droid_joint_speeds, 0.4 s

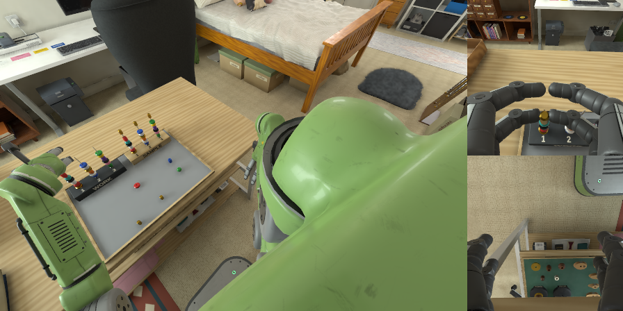R joints 51 -35 69 79 119 149 -21, 286 -449 -5, 0 0 -100, 1 100 0, 126, tips 18 -74 147, 18 74 147, -18 74 147, -18 -74 147. L joints -14 3 50 74 145 79 -101, 717 90 197, 86 -1 -50, -1 -100 0, 2, tips 18 11 129, 18 -8 128, -18 -12 130, -18 12 130. Torso joints 631. Base. Camera 81 -55 669, 40 -44 -81, -74 -68 0

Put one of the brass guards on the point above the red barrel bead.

[0.00, -0.01, 0.00, 0.00, 0.00, 0.00, 0.00, 0.00, 0.000, 0.000, 0.000, 0.000, 0.000, 0.000, 0.000, 0.000, 0.000, 0.000, 0.000, 0.000, 0.01, 0.11, -0.07, -0.11, 0.04, -0.09, 0.03, 0.98, 0.000, 0.000, 0.000, 0.000, 0.000, 0.000, 0.000, 0.000, 0.000, 0.000, 0.000, 0.000, 0.000, 0.000, 0.000, 0.000]
